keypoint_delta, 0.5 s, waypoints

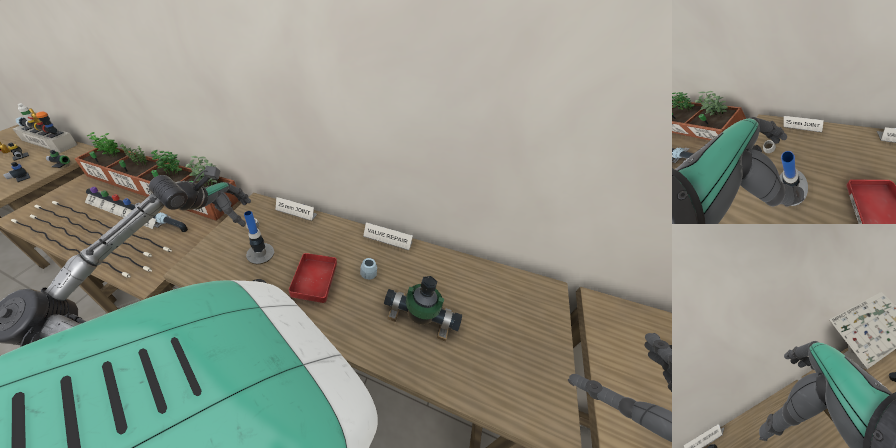R 367 433 175, -19 37 91, 91 -28 31, 96, tips 15 -12 123, 21 106 124, 4 106 125, -13 107 122, -28 104 102. L -281 548 654, 50 86 7, 11 2 -99, 77, tips 15 -2 124, 23 -93 126, 7 -96 125, -10 -40 66, -21 -39 60. Base. Camera 748, -2 68 73, 100 4 0

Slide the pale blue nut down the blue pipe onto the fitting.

R500500500 L637523467505495513509496484t500493500i500506499m500509500r500500500l500500499 B500500500
